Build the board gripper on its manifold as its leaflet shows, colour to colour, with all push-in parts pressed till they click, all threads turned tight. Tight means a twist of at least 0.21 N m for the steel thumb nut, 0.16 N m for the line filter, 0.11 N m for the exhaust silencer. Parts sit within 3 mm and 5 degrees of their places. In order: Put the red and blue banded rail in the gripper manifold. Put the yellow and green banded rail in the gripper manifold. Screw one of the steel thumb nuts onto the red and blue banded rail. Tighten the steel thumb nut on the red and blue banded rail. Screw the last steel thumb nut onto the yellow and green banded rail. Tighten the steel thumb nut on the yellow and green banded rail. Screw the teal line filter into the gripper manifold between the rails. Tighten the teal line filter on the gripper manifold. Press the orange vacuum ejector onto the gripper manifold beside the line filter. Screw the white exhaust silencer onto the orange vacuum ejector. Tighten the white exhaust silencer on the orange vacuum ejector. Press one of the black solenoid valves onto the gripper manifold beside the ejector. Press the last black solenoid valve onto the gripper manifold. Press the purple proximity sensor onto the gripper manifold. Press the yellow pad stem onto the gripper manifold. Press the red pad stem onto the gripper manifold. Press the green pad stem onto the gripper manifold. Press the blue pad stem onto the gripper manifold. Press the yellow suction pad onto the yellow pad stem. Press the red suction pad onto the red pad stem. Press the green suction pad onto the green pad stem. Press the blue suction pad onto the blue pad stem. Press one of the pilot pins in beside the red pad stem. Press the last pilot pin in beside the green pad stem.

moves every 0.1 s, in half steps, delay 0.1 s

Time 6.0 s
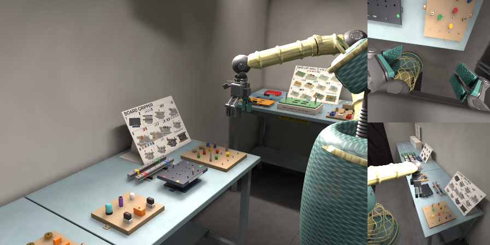C518 R567624652500600500570500571112e684542639

hold
B504500502
R500500500 B514500507
R496502502 B528500514
B540501521
R492504502 B549501526
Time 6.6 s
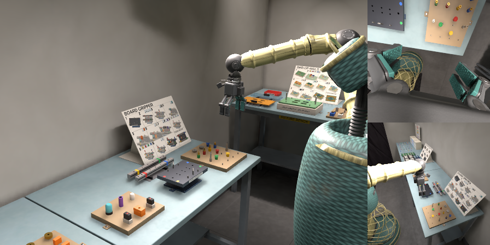C518 R556624656499600500568500573112e677542645

B556501528
B560502530
B559502530
B556501527
B548501523
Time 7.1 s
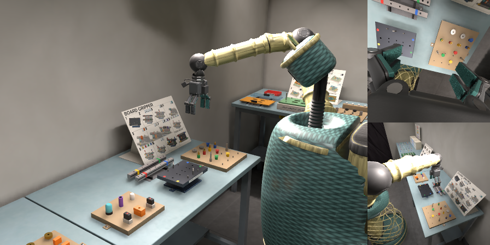C518 R515625665500600500560500580112e638542667

B537501519
R505496496 B525500512
B511500505
hold
hold
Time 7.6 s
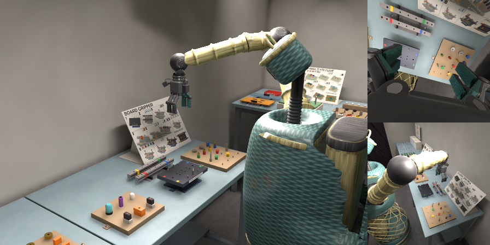C518 R497625668500600500556500583112e615542678

hold
hold
hold
hold
hold
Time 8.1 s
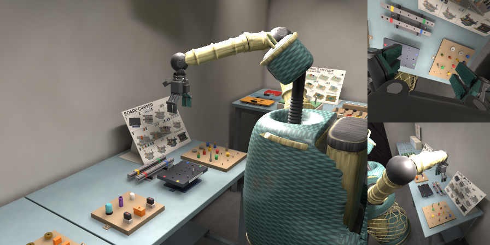C518 R497624668500600500556500583112e615542678

hold
hold
R497498497
R494498495500498500500
R487504493500492500500
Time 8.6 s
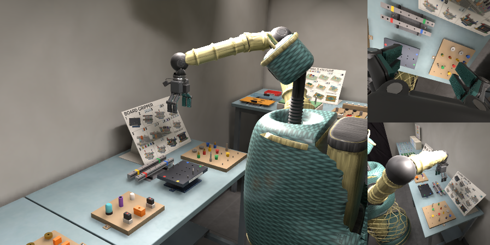C518 R497624668500600500555500583112e615542677

R482514491500484500500
R479524488500476500500
R474528485500468500500
R472534484500464500500e465522515
R469542482500462500495e462526518
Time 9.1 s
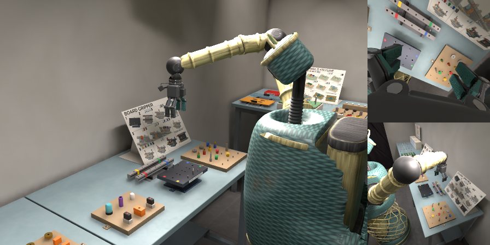C518 R492630665500600500536500593112e609544679

R469544482500462500500e461526516
R469544482501464502482e462524514
R471544482501464502500e462526514
R472544484500462500479
R470544484500462500500
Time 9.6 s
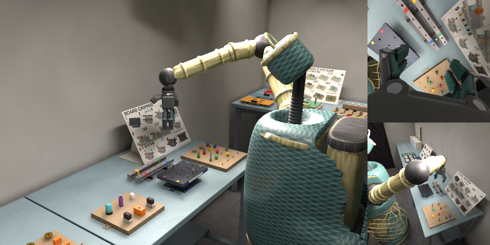C518 R483642660500600501501499600089e598551683

R470546484500464500480
R472546484499464503500
R472544484499462503480e466534513
R474546485500462500500e464534511
R472546484500464500491e461532508
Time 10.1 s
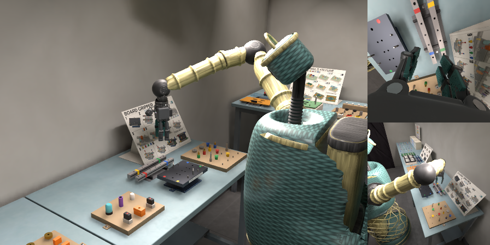C518 R475655656500600500465500594044e587559685

R472546484500464500500e463530507
R474546485501462502500e464530507
R477544486501462502500e468530506
R479542488500464500500e470530505
R482536489500464500500e475530508
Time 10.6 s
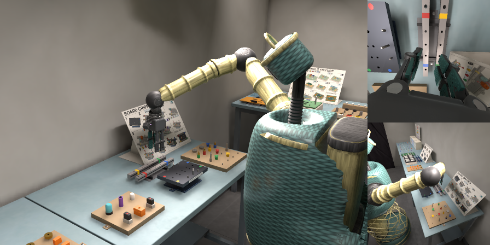C518 R468667652500600500435500576040e576567687

R487528491501468502500
R492520496501476502500
R497512497498484501500
R499508498
R500504500
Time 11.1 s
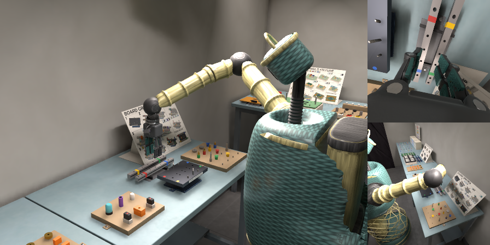C518 R466673651500600500419500559040e572573689

hold
R499498498
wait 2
R504512492
R507526487
R509538482
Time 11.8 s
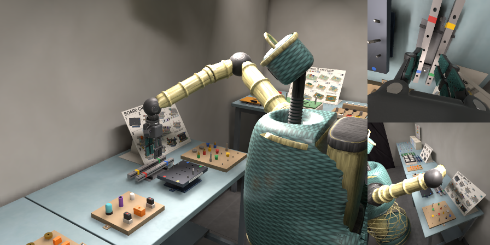C518 R466675650500600500419500559040e571573689

R509546482e488514502
R507550487e485522505
R504552492e484522503
R501542496e486518502
R501530497e490514503
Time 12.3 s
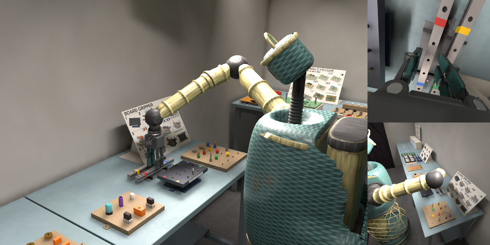C518 R468687647500600500419500559040e568578689

R500514500
hold
hold
R499498498500500500460
hold
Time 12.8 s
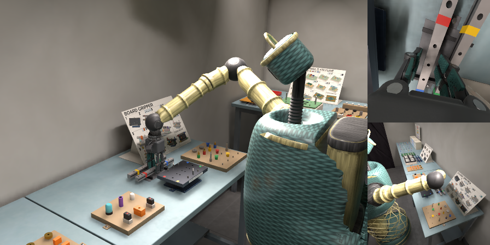C518 R468692647500600500419500559040e566580690

hold
hold
hold
hold
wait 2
R500484500
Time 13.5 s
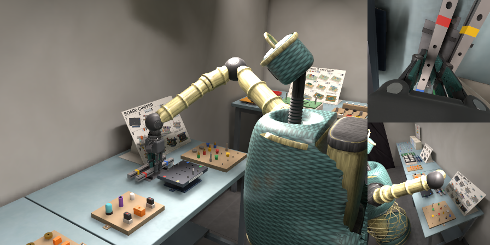C518 R468692647500600500419500559019e566580689

R500466500
R503452497
R508444493e520476496
R524434482e533470498
R544432467e543462497
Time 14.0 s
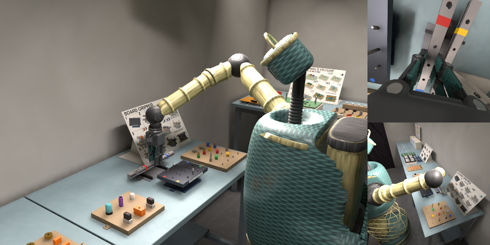C518 R469680646500600500419500559019e570575689

R561438454e549458497
R571452447e547462498
R570472449e541470498
R560490456e529482499
R539508471e513494500
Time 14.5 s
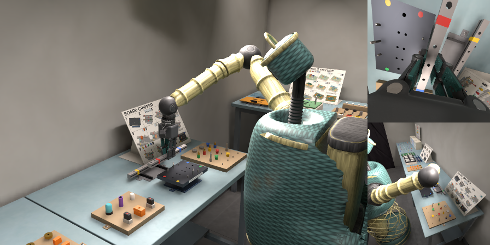C518 R486668633499600500419499559019e582565688

R517516486e501502502
R505512496e497506503
R502504499
hold
hold
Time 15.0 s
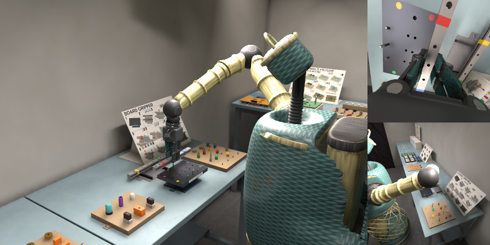C518 R490671631500600500419500559019e584564688

hold
R500500500
R500502500
R502504499
R502506499
R500508500
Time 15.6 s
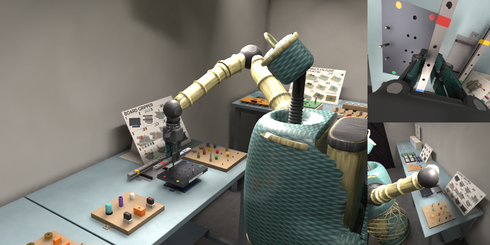C518 R490671631500600500419500559019e584565688

R499508498
R499508498
R499510498
R500510500
R500510500
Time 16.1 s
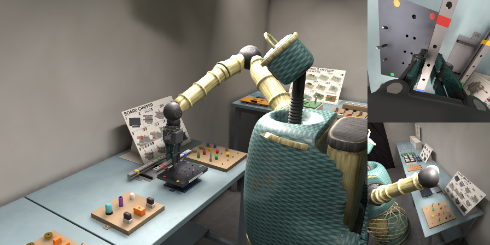C518 R490674631500600500419500559019e583565689

R501508497
R501508497
R500508500
R500510500
R500510500
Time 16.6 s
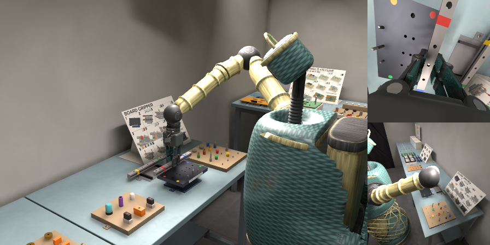C518 R490677631500600500419500559019e581566689

R499508498
R499508498
R500508500e497508503
R500508500e499508504
R502508499e496506501
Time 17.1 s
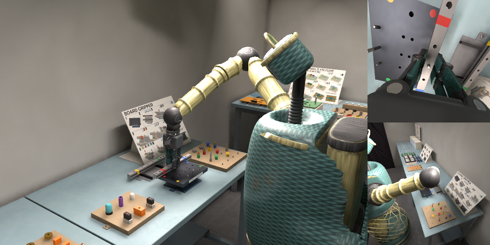C518 R490680631500600500419500559019e580567689

hold
hold
hold
R500502500500500500520
hold
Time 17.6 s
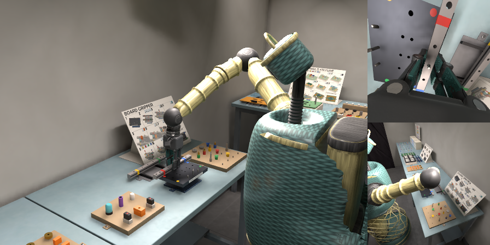C518 R490680631500600500419500559019e580568689

hold
hold
R499498498
hold
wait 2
R502484499
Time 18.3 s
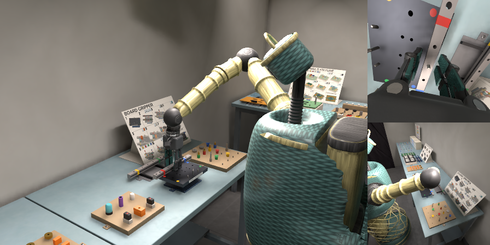C518 R490681631500600500419500559040e580568689

R500468500
R494454502
R486448509e516488497
R465454523e504496499
R445468538e487504498
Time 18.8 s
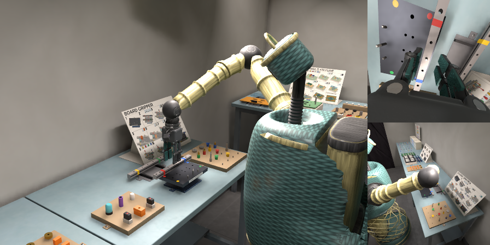C518 R488670632500600500419500559040e583565688

R431494548e468516499
R424518553e456528499
R424534553e449534499
R428544552e449538499
R434550545e451538498
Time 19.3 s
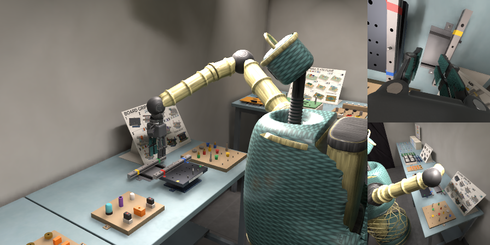C518 R469672646501600499419501559040e574570688

R445550538e456538499
R462544526e468530499
R479532515e481520500
R492516507e492510500
R496504501e498502501
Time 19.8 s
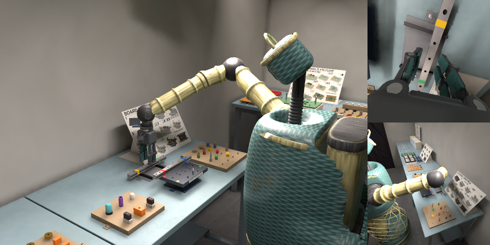C518 R458683654501600499419501559040e564579688

R499500498503500501500
hold
R499502498
R499516498
R499532498
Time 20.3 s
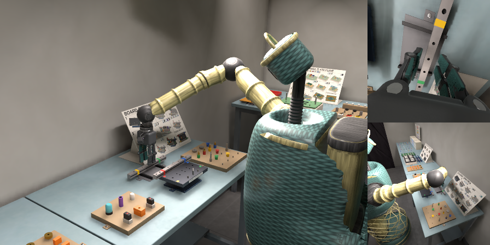C518 R457684654500600500419500559040e563579688

R500538500
R502532499e494520506
R502518499e498516507
Re501504502
hold
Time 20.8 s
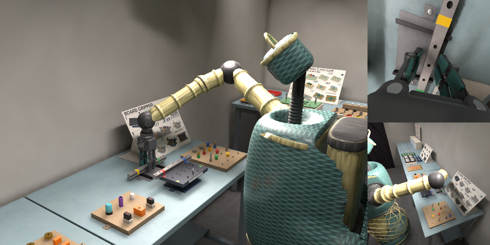C518 R458692654500600500419500559040e561583688

R499498498500500500460
hold
hold
hold
hold
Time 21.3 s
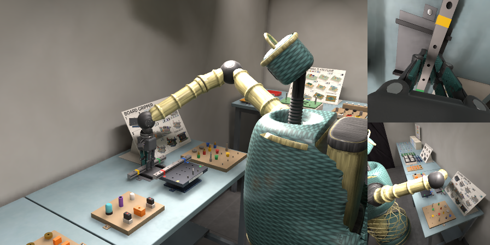C518 R457692654500600500419500559019e561583688

hold
R500484500
R501466497
R506452494
R515446487
R538442474e537468503
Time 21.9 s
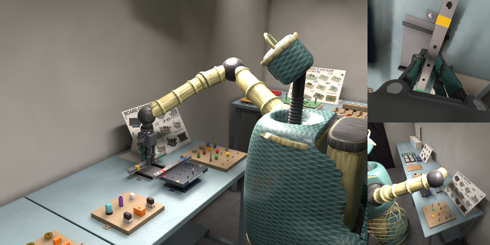C518 R459684653500600500419499559019e563580688

R560442456
R574450448
R580460442e553462502
R582468439e554470504
R584474441e549470502
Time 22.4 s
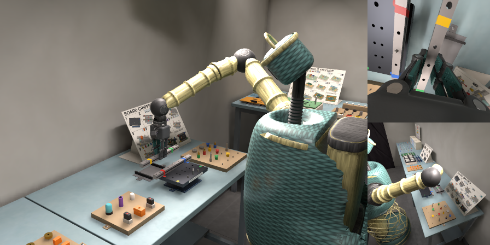C518 R476671640499600501419499559019e576569688

R586478440e548470500
R587482436e546470499
R587488436e541474498
R586492440e537478497
R581502444e528482496
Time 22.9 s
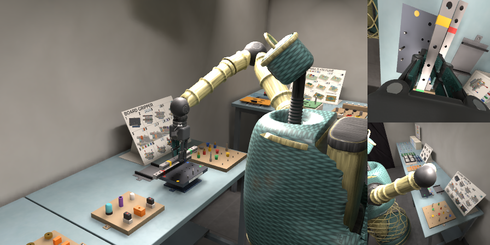C518 R500666624499600501419499559019e589561687

R572510448e517486495
R548520464
R522524483
R506518494497500499500
hold
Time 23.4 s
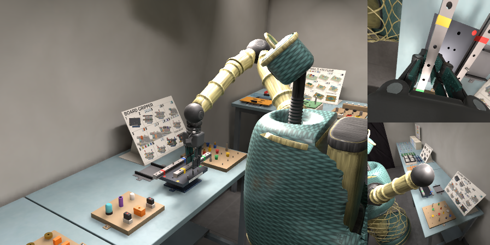C518 R513671614500600501419499559019e592557686

hold
hold
R498500501
R498504501
R500506500
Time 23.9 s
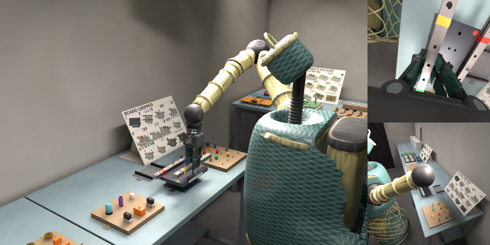C518 R513671614500600500419500559019e592558687

R500506500
R499508498
R499510498
R499510498
R500508500
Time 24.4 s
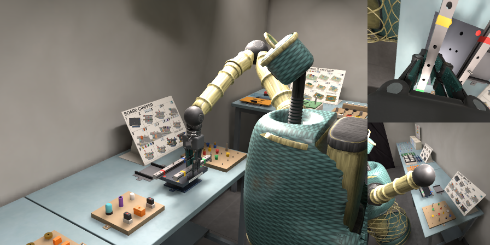C518 R513674614500600500419500559019e590559686

R500508500
R500508500
R499508498
R499508498
R500508500
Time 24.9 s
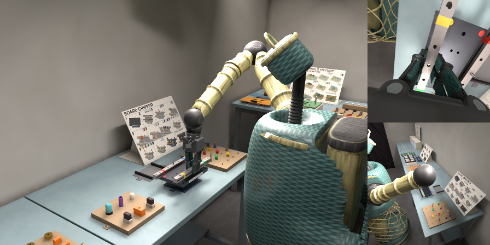C518 R513677614500600500419500559019e589559686

R500510500
R500510500
R499508498e495508506
R501508497
R502510499
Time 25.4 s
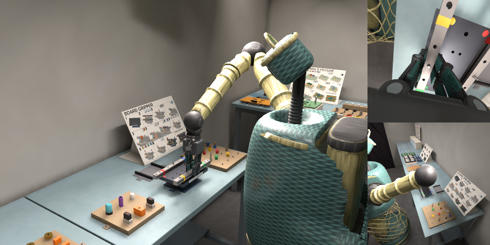C518 R513679614500600500419500559019e587561687

R500508500
R499504498
hold
hold
R500502500500500500520
R500500500
